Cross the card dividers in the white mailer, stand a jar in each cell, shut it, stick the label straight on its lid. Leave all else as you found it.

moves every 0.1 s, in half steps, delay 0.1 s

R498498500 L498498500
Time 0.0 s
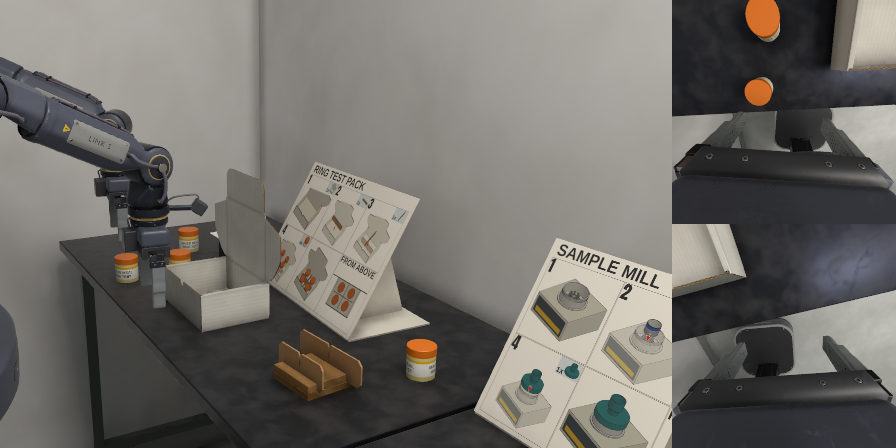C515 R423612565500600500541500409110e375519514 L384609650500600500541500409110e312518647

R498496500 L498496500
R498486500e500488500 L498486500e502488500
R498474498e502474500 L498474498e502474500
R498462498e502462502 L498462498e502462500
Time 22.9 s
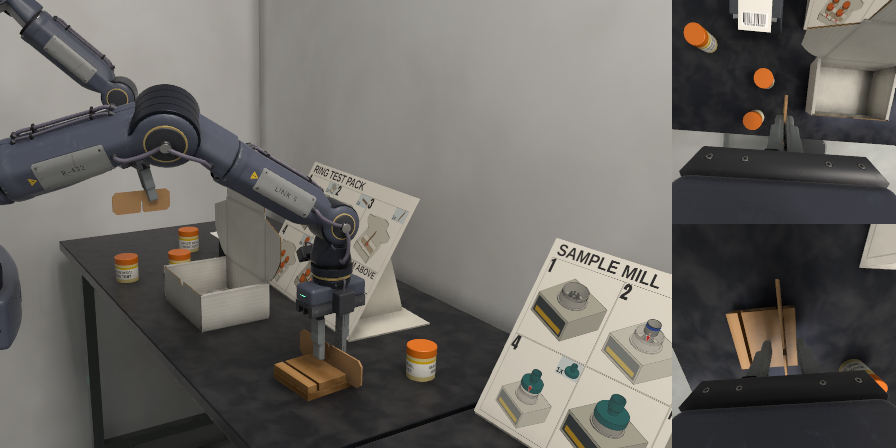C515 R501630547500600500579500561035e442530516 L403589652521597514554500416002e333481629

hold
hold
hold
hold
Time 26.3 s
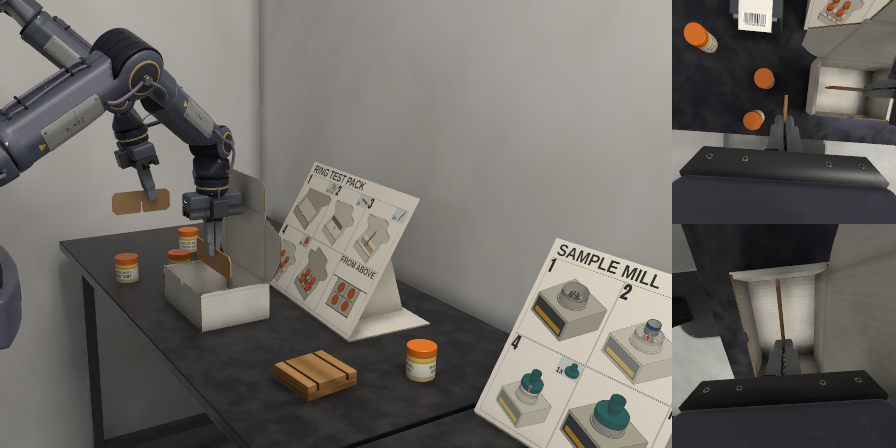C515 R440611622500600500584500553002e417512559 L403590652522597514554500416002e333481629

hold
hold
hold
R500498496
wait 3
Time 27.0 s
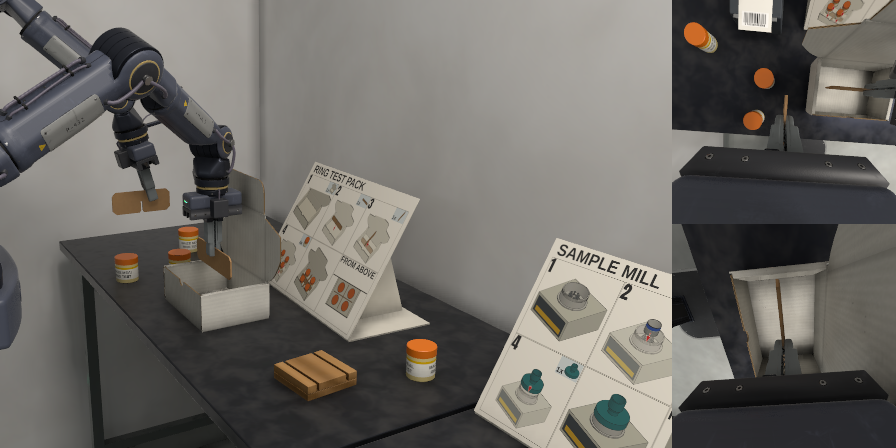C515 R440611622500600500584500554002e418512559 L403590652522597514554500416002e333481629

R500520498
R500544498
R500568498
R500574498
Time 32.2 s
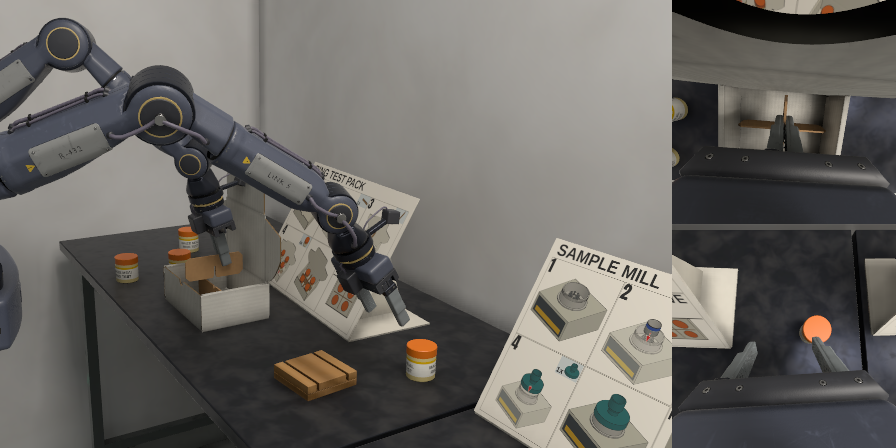C515 R531617556544587524553496415080e441528520 L446617626521597514554500416002e375507614

R557498468508524495500
R538498479506516496500
R517496489
hold
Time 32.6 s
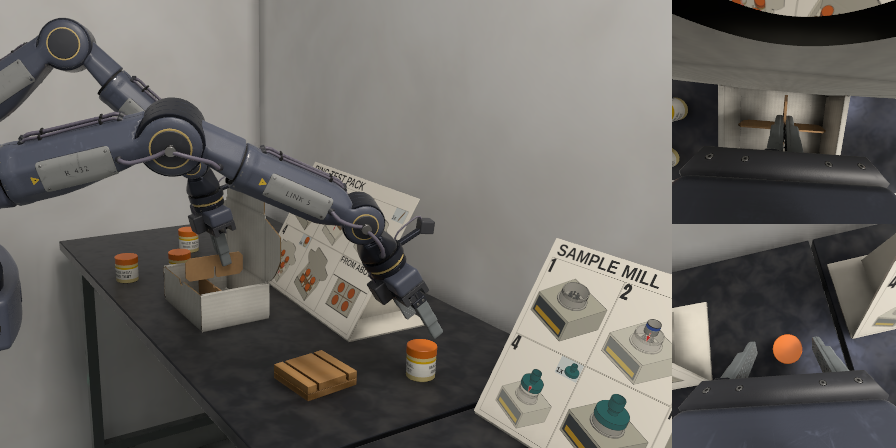C515 R543617550550584521539500408080e443536520 L446617626521597514554500416002e375507614

hold
hold
hold
hold
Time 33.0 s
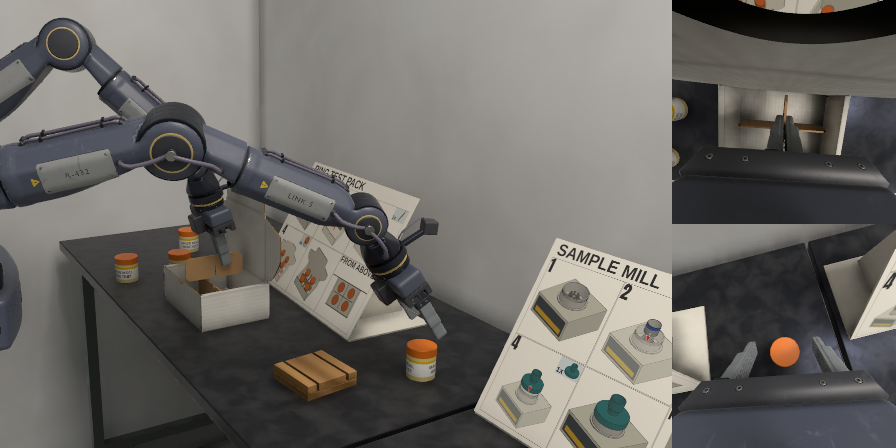C515 R543617550550584521539500408080e443536520 L446617626521597514554500416002e375507614

R496496504500502500500
hold
hold
R496498500
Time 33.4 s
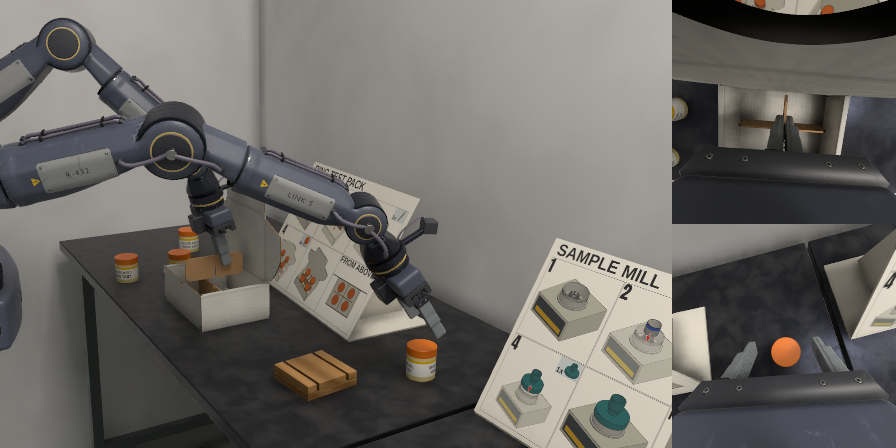C515 R543617550550584521538500408080e443536521 L446617626521597514554500416002e375507614

hold
hold
hold
hold
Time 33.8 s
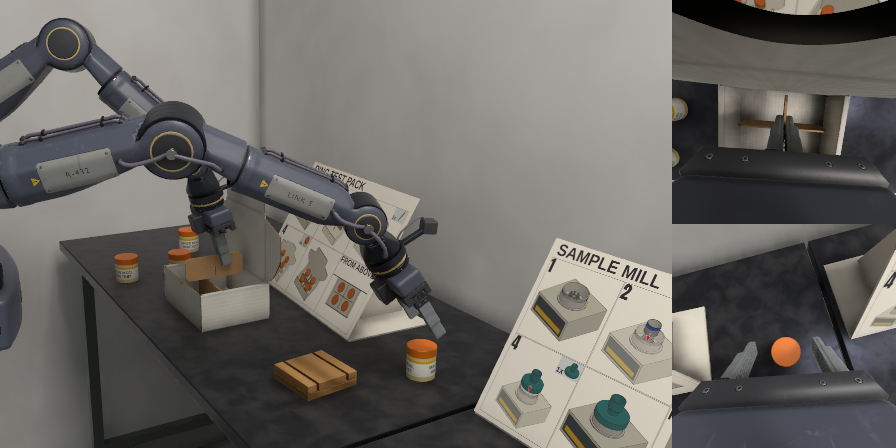C515 R542617550550584521538500408080e443536521 L446617626521597514554500416002e375507614

hold
hold
L496508498
L496518498500498498500
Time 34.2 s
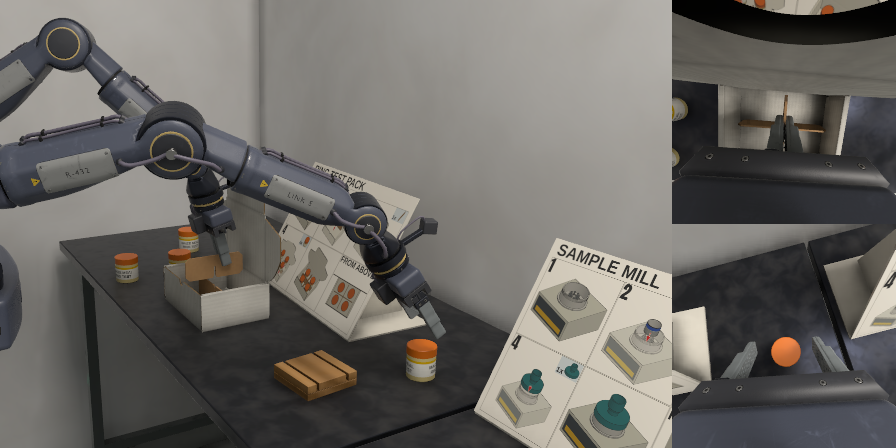C515 R542617550550584521538500408080e443536521 L446617626521597514554500416002e375507614

L496524498
L496520500
L496518500
R496500500 L496520500
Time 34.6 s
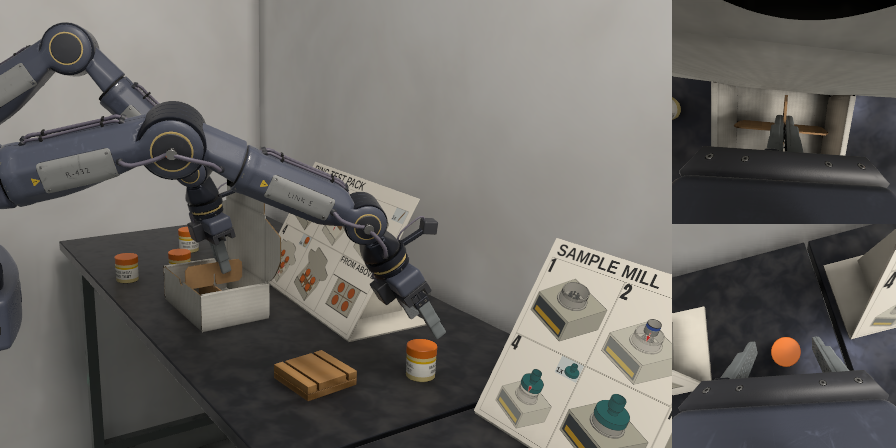C515 R542617550550584521538500408080e443536521 L446622625522596514554500416002e377510613

R496514500 L498524500
R494530500 L498528502
R494546500 L498532502
R494552500 L498530502
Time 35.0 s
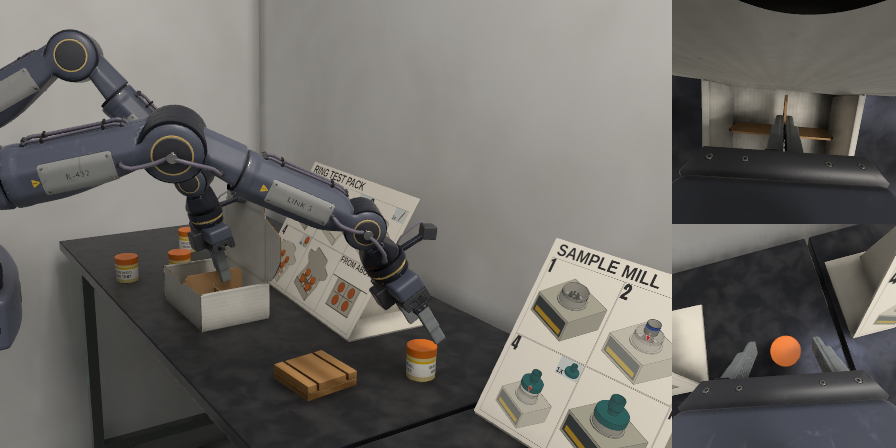C515 R542622550550584521538500408080e444539521 L445627625522597514554500416002e379514613

R496544498500500498500 L500524502
R496530498 L500520504
R496514500 L498512504
R496502500
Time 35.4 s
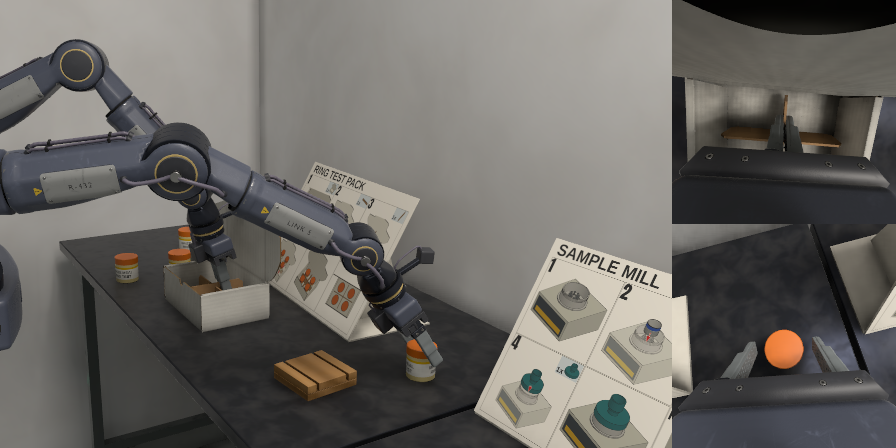C515 R542631550550584521538500408080e445544521 L446633626522597514554500416002e381517613

hold
R496498500500500500465 L498498500500500500523
hold
hold
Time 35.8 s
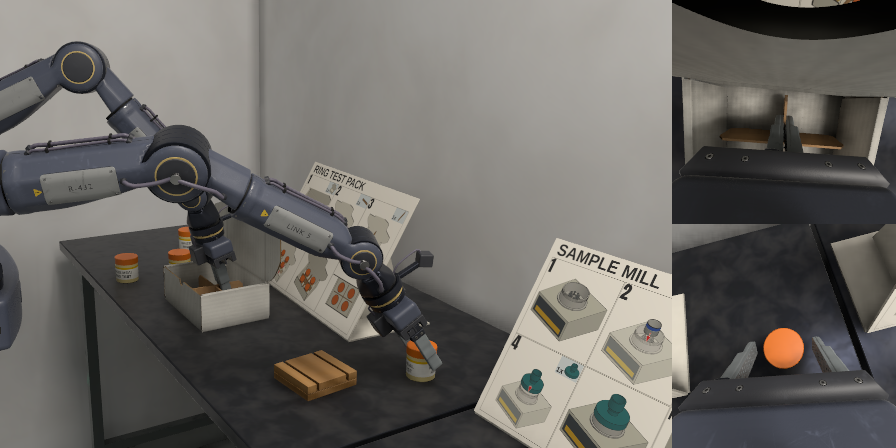C515 R542631550550584521538500408080e445544521 L446633626522597514554500416002e381517613

hold
hold
hold
hold
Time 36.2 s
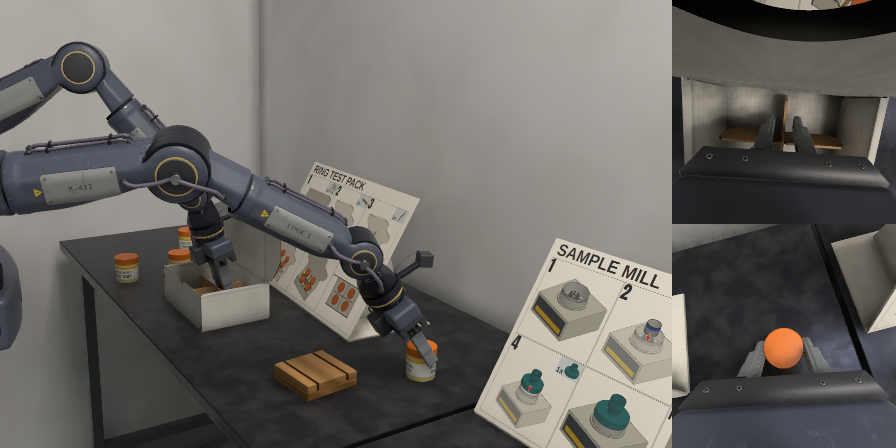C515 R542631550550584521538500408051e445544521 L446633626522597514554500416025e381517613

hold
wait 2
R498474500 L498476500
R494450504 L496452500
R473434514500498500500 L494424502
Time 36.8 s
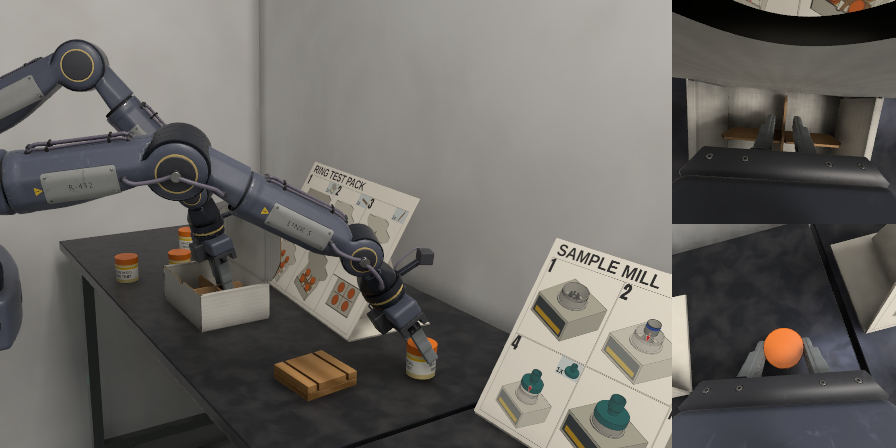C515 R542626550550584521538500408050e444540521 L446628626522596514554500416025e379514613

R446438526500496500500 L485414507
R423450540500496500500 L458430525500500498500
R406470549500496500500 L422462544500500498540
R396482554500496500500 L405484559502500498540
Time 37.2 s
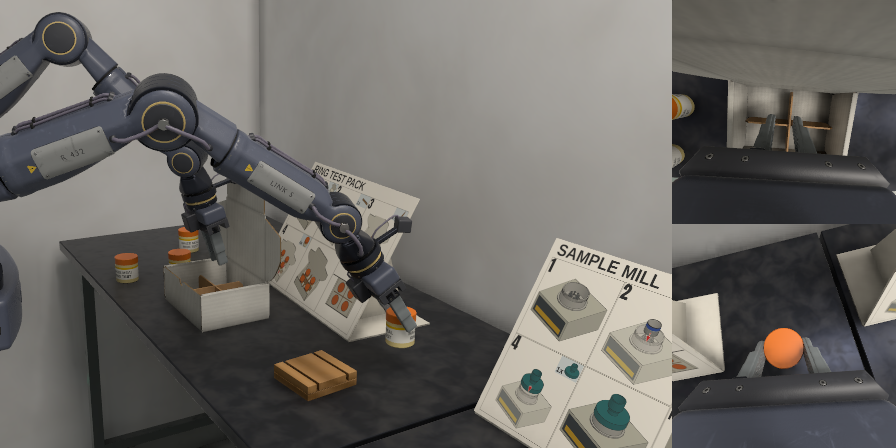C515 R527617558550584522541500409050e438521523 L438615630523596514554500416025e370502616

R394484552500494500500 L403492559502500496540
R396486548 L406496555502500496540
R396486550500496502500 L401498557502500498540
R398482552500494500500 L403502557502500498532
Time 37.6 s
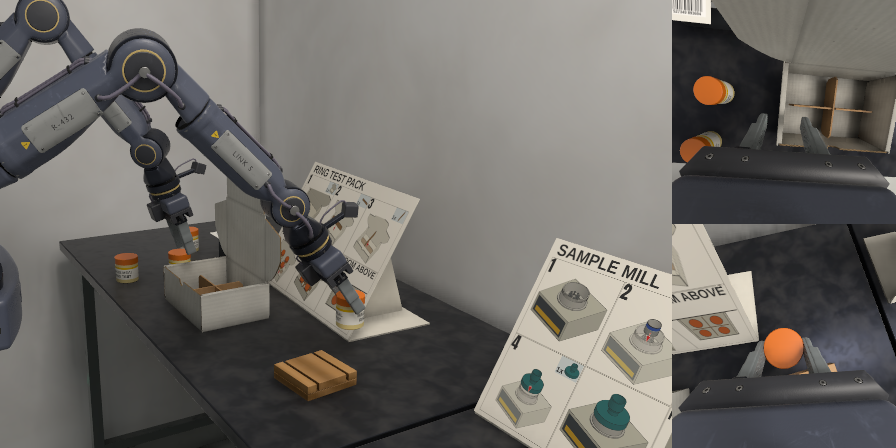C515 R506614568549584524543500410050e429507531 L418614643525595516554500416062e359493623

R396480554500494500500 L403506559502500498500
R400476553498496500500 L405508557502500496500
R402476553498496500500 L406508555
R402476555500494500500 L410510551502500498500
